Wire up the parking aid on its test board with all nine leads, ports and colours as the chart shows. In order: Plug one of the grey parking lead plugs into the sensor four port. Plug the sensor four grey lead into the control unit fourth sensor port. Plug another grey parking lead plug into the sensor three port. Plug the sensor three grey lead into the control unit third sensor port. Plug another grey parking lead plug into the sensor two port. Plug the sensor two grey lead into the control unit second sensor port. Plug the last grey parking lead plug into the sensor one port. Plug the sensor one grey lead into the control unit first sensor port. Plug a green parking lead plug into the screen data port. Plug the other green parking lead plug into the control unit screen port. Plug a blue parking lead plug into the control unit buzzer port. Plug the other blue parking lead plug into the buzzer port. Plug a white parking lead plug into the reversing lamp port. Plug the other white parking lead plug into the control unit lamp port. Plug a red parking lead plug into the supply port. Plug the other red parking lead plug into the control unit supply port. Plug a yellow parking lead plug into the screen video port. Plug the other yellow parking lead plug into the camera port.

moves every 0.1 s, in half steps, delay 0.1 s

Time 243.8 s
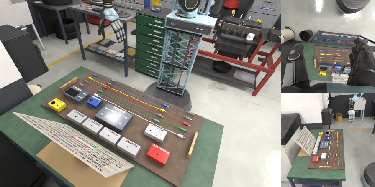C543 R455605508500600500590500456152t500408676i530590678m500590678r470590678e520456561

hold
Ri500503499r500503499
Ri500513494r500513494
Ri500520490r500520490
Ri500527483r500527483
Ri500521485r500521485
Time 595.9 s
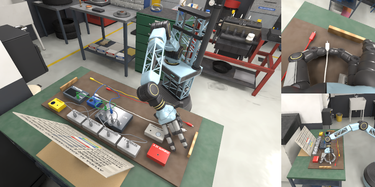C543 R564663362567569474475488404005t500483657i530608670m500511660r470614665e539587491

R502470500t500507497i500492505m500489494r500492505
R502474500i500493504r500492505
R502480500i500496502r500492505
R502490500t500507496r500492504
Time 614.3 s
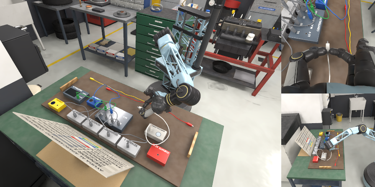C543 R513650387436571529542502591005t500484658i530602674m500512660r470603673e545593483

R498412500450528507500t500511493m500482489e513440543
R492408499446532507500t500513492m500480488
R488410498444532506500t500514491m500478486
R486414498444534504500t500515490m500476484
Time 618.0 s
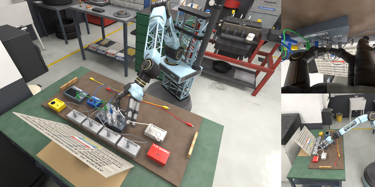C543 R482652379444566450563494423005t500484658i530602674m500512660r470606671e538564520

R492502499r500495503
R484500499
R482500499e486506500
R482500497e486508500
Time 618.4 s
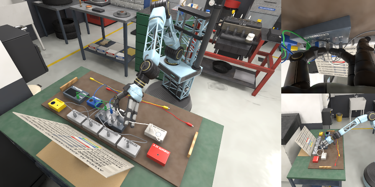C543 R479653378444565450563494423005t500484658i530602674m500512660r470602674e537565520

R484502497t500509495m500486493e488506498
R490500498t500508495m500487493e494504499
R498494500
R504492501
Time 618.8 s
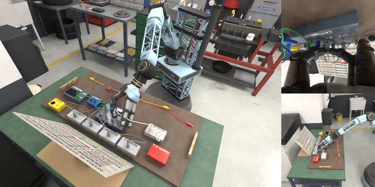C543 R477653378444566450563494422005t500484658i530602674m500512660r470601674e535566520

R508490501
R515492505
R522496504
R516500503
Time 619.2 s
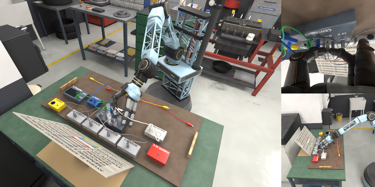C543 R479651379444565449563494423005t500484658i530602674m500512660r470601674e537564520

R506500499
R500500500
hold
hold
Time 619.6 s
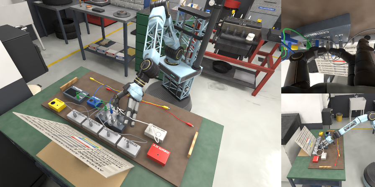C543 R481651379444566450563494422005t500484658i530602674m500512660r470601674e537564520

hold
R490500498
R480502498
R482508499
R492510499
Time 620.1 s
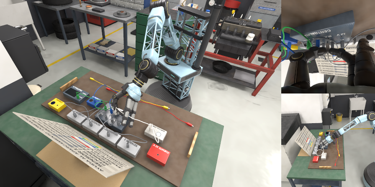C543 R478652378444566450563494423005t500484658i530602674m500512660r470601674e536565520

R502506500
R504502503
R509500504
R514500502
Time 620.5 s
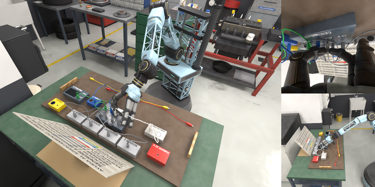C543 R479653378444566449563494423005t500484658i530602674m500512660r470601674e536565520

R520500503
R522500504
R524500504
R524500504
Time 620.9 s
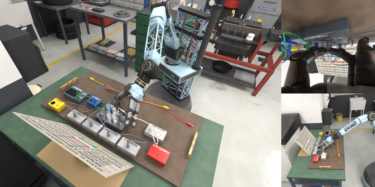C543 R483653379444565449563494423005t500484658i530602674m500512660r470601674e538564520

R516496503
hold
R496494499
R490490498
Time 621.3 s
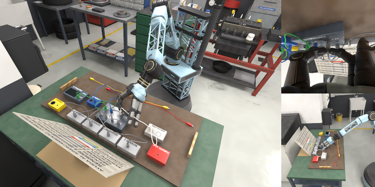C543 R485653379444565450563494422005t500484658i530602674m500512660r470601674e540563520

R482492497
R476496498
R480500498
hold
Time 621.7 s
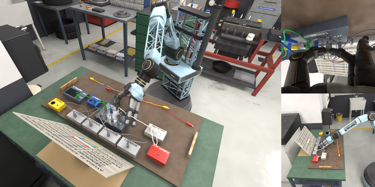C543 R481652379444566450563494422005t500484658i530602674m500512660r470601674e538564520

hold
R500500500
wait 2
R498502500
R498506500502500498500
R498510500
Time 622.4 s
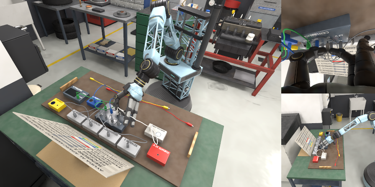C543 R480652379444566450563494423005t500484658i530602674m500512660r470601674e537564520

R500512500
R500512500
R500510500
R500510500t500509495m500486493
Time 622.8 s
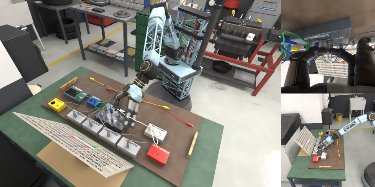C543 R480654378444566450563495422005t500484658i530602674m500512660r470601674e537565519

Rt500510494m500484491
Rt500512493m500482489
Rt500513492m500479487
Rt500515491m500477486
Rt500516490m500475484
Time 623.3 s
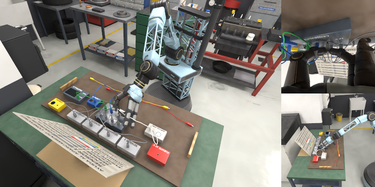C543 R480654379444566450563495422005t500484658i530602674m500512660r470601674e537565519

hold
R498510500e490506498
R498512498
R496516497
R498518498
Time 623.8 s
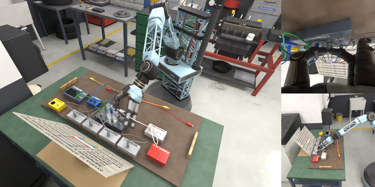C543 R480655379444566450563495422005t500484658i530602674m500512660r470601674e536566519

R498520498
R498522498
hold
hold
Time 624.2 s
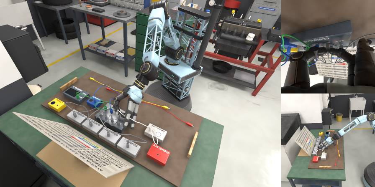C543 R480656379444566450563495422005t500484658i530602674m500512660r470601674e536566519

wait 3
R498510500t500508496i500503498m500486493
R498504500t500499500i500501500m500499500
Rm500500501
R500500500t500499500m500501500
R510484512t500499500i500500501m500501500
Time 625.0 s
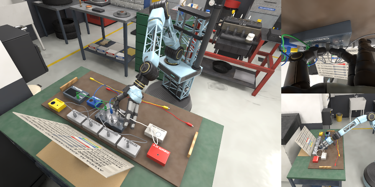C543 R480656378444566450563495422007t500483658i530602674m500513660r470601674e536566519

R523462529t500499500i500500501m500502500r500502499
R535444553t500495500i500505497m500505500r500506497
R542438570t500492500i500513492m500508500r500513492
R554442587t500494500i500517488r500511493
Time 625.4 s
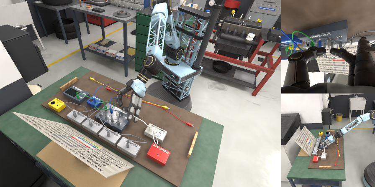C543 R487646388444566450563495423016t500479658i530606671m500518660r470608670e543557529

R565446593501502496500i500511492r500507495
R578448565497506481500r500511491
R589448524494510464500i500505496e524478549
R591462490493514450500i500505496r500509493e490496521
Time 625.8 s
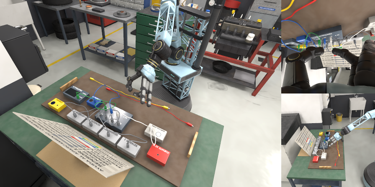C543 R502635401450570449559485421023t500476658i530616665m500522660r470619662e555548544

R588476473492516442500i500505496
R583488466493518438500i500505496r500504497
R582494464495520436500i500505495
R581496466495522436500
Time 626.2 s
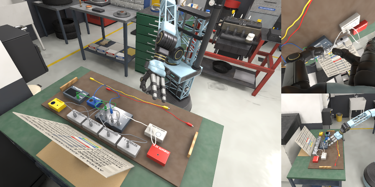C543 R521632395475583450537460416023t500475658i530621660m500522660r470625657e549550542

R581498466497522435500i500505496
R579498467501520435500i500505496r500501499
R577500467503520436500
R579504467505520436500e441540465
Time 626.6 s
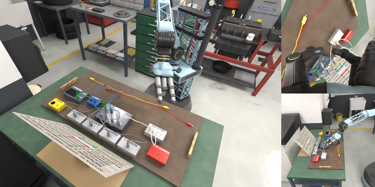C543 R538632388505587451503451413023t500475658i530624658m500522660r470623658e540555537

R583510466507522436500e440544461
R584520464511520437500
R587528465513520437500
R590546463515518438500
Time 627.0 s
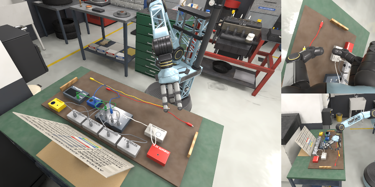C543 R556635382535582455471464412023t500475658i530625657m500522660r470623658e530564528

R590564463514518442500
R579578467512514453500
R565580475510508467500
R546572484506504479500
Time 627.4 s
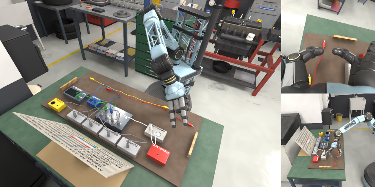C543 R572649375555572458453485413023t500475658i530625657m500522660r470623658e521576517

R526560488502502488500
R513534496
R506514499
hold
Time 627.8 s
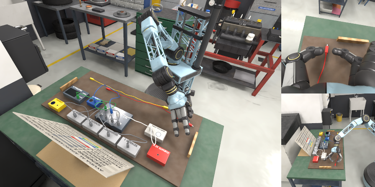C543 R576658373559569458452488413023t500475658i530625657m500522660r470623658e519580514

hold
hold
R500518500500510498500
R502536502500516498500
R502542502500512500500
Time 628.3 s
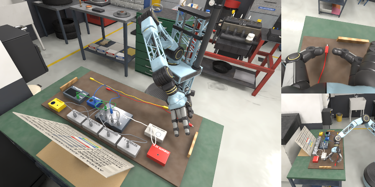C543 R576659373558569457450488414023t500475658i530625657m500522660r470623658e519580514

R502536500
R500522500
R500508500
Rr500502498
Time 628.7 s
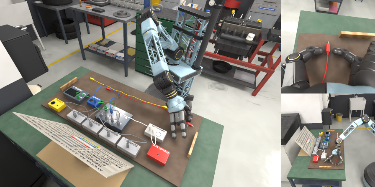C543 R577666373556569454445488417023t500475658i530625657m500522660r470624658e518581514

hold
hold
Rt500503500m500496500r500501499
Rt500505500m500495500
Rm500495500
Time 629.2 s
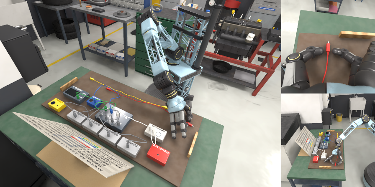C543 R576666374555569454445488417020t500477658i530625657m500520660r470623658e518580514

Rt500504500m500494500
Rt500503500m500494500
Rt500503500m500494500
Rt500504500m500494500
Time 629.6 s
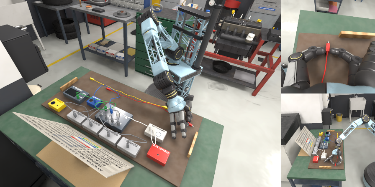C543 R576666374555569453445488417008t500481659i530625657m500513661r470623658e518580514

Rt500502498i500499501m500495497
Rt500507495i500496503m500486491r500498502
Rt500513491i500493506m500478484r500494505
R500498500t500514491i500493506m500477484r500491507
R502490500t500515491i500492506m500476484r500491507
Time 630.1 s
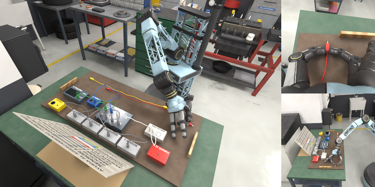C543 R576666373555569453445488417005t500483657i530620661m500511660r470622660e519580514

R502482500i500492506
R502476498t500515491i500492506r500492506
R502472498t500514492i500492505m500478486r500492505
R502468498t500511495i500492505m500483490r500492505
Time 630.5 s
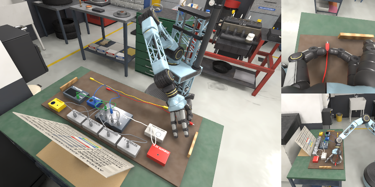C543 R577662373555569453445488417005t500483657i530611668m500511660r470612667e520579515

R502472498t500507496i500493504m500488493r500492505
R502478498i500494504r500492505
R500486498t500507496m500488493r500492504
R500492500i500498501r500495502
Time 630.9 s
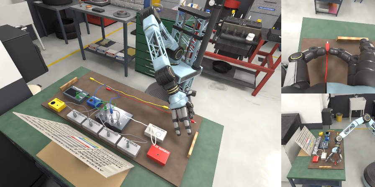C543 R577657373556569454445488417005t500483658i530602674m500511660r470602673e522577515

Ri500502498r500497501
Ri500503498r500496502
Ri500499500
hold
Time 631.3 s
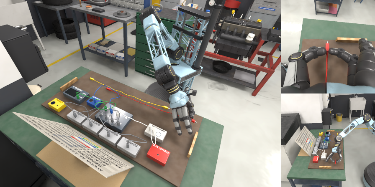C543 R577657373556569454445488417005t500483658i530603673m500511660r470596676e522577515

Re483512503
Ri500496501e469522503
Re463528502
Ri500496502e463530502
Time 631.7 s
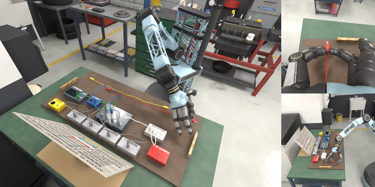C543 R577657373555569454445488417005t500483658i530597675m500511660r470595677e517580516

Re463534502
Re465534500
Re465536500
Re466536498
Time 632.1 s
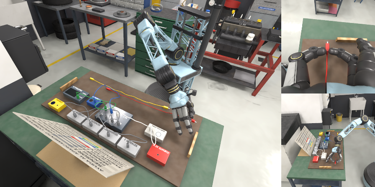C543 R577657373555569454445488417005t500483658i530595676m500511660r470595677e511586516

Re466538498
R500498498e470536497
R505486493e487522494
R513472484498500500500e506504487
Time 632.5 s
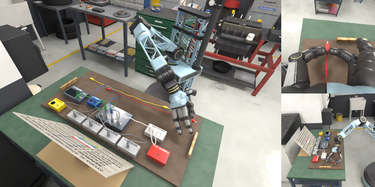C543 R577656373555569454445488417005t500483658i530595677m500511660r470595677e504594515

R527462472e524492478
R536462460496500501500e534490467
R548466450495500503500e544492457
R557472443493500505500t500508496m500487492e549494452
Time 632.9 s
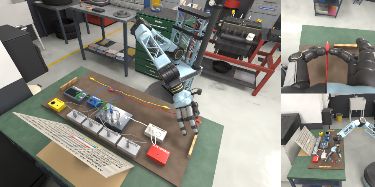C543 R583649366555568452445487417005t500483658i530595677m500511660r470595677e511593508

R563482440491502505500e551498450
R564492438489502504500
R565496440489500504500t500509495m500484491
R565498440489500506500t500511494m500482489
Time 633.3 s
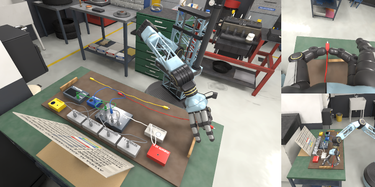C543 R594646355553568449446481418005t500483658i530595677m500511660r470595677e519593500

R565500440489502506500t500512493m500480487
R566500439489502506500t500514492m500478485
R564504438491502505500t500515491m500476483e558518449
R563504440491500505500
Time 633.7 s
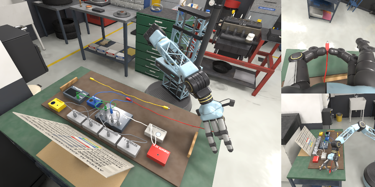C543 R609646341551566445447473419005t500483658i530594677m500511660r470595677e534596486

R554504447491502505500
R548502456491502505500
R536502468491502503500
R525504474e520518479
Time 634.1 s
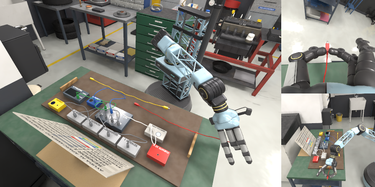C543 R620647330549565441448468421005t500483658i530594677m500511660r470594677e544599478

R513502486e506516487
R505500495498500502500t500512493i500499500m500480487r500499500e503508494
Rt500509495i500497501m500485491r500497501
Rt500507496m500488493
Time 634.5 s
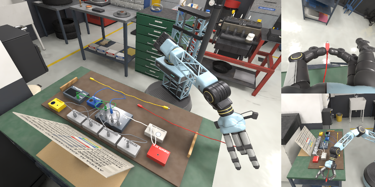C543 R623647328548564440448466422005t500483658i530594677m500511660r470594677e545602477

Ri500499500r500499500
Ri500501499r500501499
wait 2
Re494506497
R502498500e487518494
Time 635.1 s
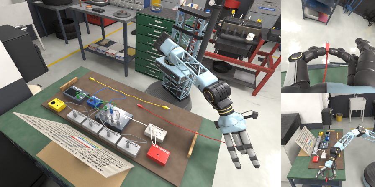C543 R623647328548564440448465422005t500483658i530593676m500511660r470593677e545602477

Re481528491
Re479534490
Re479536490
Re480538488
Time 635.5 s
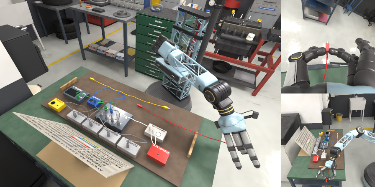C543 R623647328548564440448465422005t500483658i530593676m500511660r470593676e542606475

Re480538488
Re482540489
Re484542487
R500498500e486544487
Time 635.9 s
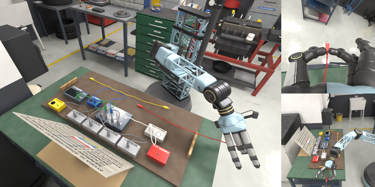C543 R623647328548564440448465422005t500483658i530593676m500511660r470593676e538614473

R487492504499498506500e491522496
R472484509495496515500e491496506
R455472514493492527500
R440464516493490537500
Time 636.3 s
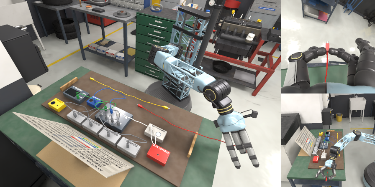C543 R619645329545566439452460422005t500483658i530593676m500511660r470593676e535617473

R428462518494486544500i500501500r500501500
R420458518493484550500t500509496m500485491
R412460517495484554500t500510494i500501500m500483489r500501500
R410460515496484556500t500512493m500480487e513456519
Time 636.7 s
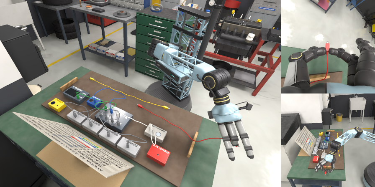C543 R603638332528575440476444420005t500483658i530594676m500511660r470594676e536606478

R409462510498482557500t500513492m500478485
R408468506500480555500t500515491m500476483
R407472500502480555500
R406476493504482556500e528482501
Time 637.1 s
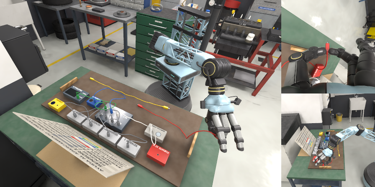C543 R584631334507580441510440420005t500483658i530595676m500511660r470595676e539600481

R405486485504482556500e528494491
R406494479507482554500e531502485
R405500475509482554500e532508479
R407506473509482552500e523524474
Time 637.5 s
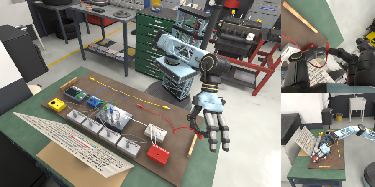C543 R564628331484581443542454422005t500483658i530595676m500511660r470595676e544600478

R409518476511484551500e507544471
R408528480512484549500e496544475
R415542485510486544500e486530487
R422552492509488540500e480520497
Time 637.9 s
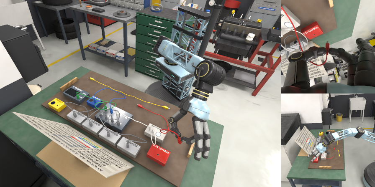C543 R544632327464576446564478426005t500483658i530595676m500511660r470595676e543607474

R438562495509492530500e478518500
R456566498506494521500e476518500
R471556501504496513500t500513493i500499500m500478486r500499500e478516500
R486542501t500510495i500496501m500483490r500496501
